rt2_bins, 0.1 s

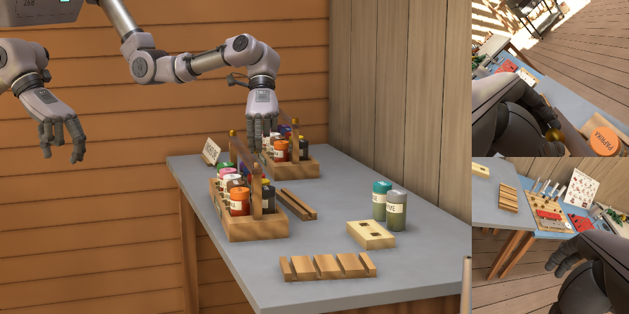R 385 -300 269, 0 0 -100, 100 0 0, 63, tips 14 8 124, 24 85 125, 5 85 126, -11 40 66, -27 38 59. L 601 121 216, 0 0 -100, -43 90 0, 13, tips 14 -30 124, 21 -58 126, 5 -60 125, -12 -43 56, -28 -40 51. Base. Camera 1379 -1289 588, -49 84 -24, 86 50 -3

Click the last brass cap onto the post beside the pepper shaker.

0 128 128 128 128 128 128 87 128 128 128 128 128 128 128 128 128 128 128 128 128 128 128 132 119 127 128 129 127 254 128 128 128 128 128 128 128 128 128 128 128 128 128 128 128 128 128 128
